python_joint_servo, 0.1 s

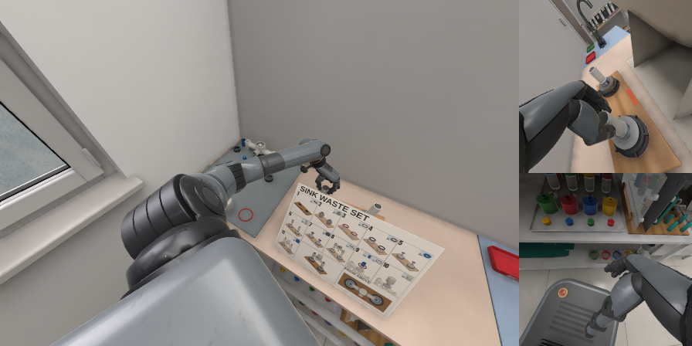R joints -15 13 -32 53 -149 16 -162, 190 -65 584, -37 37 -85, 90 -9 -43, 96, tips 17 -13 122, 29 106 123, 6 107 125, -18 107 121. L joints 29 45 -22 77 80 -65 -51, 623 289 960, 2 -3 -100, -51 86 -4, 23, tips 16 -26 123, 25 -65 124, 6 -67 125, -14 -43 56. Torso joints 813. Base. Head 54 46. Camera 98 65 1569, 41 56 -72, 81 -59 0
right.servo_j([-0.257, 0.224, -0.565, 0.923, -2.598, 0.284, -2.828])
right.gripper.move(0.096)
right.move_thumb(0.017, -0.013, 0.122)
right.move_index(0.029, 0.106, 0.123)
right.move_middle(0.006, 0.107, 0.125)
right.move_ring(-0.018, 0.107, 0.121)
left.servo_j([0.498, 0.777, -0.390, 1.344, 1.400, -1.132, -0.894])
left.gripper.move(0.023)
left.move_thumb(0.016, -0.026, 0.123)
left.move_index(0.025, -0.065, 0.124)
left.move_middle(0.006, -0.067, 0.125)
left.move_ring(-0.014, -0.043, 0.056)
torso.move(0.813)
base.move(0.000, 0.000, 0.000)
head.move(0.943, 0.800)

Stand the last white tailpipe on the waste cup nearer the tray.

right.move_index(0.029, 0.106, 0.124)
left.servo_j([0.499, 0.776, -0.392, 1.340, 1.399, -1.131, -0.896])
left.gripper.move(0.009)
left.move_thumb(0.017, -0.032, 0.122)
left.move_index(0.025, -0.062, 0.123)
left.move_middle(0.006, -0.062, 0.123)
left.move_ring(-0.013, -0.043, 0.056)
head.move(0.940, 0.799)
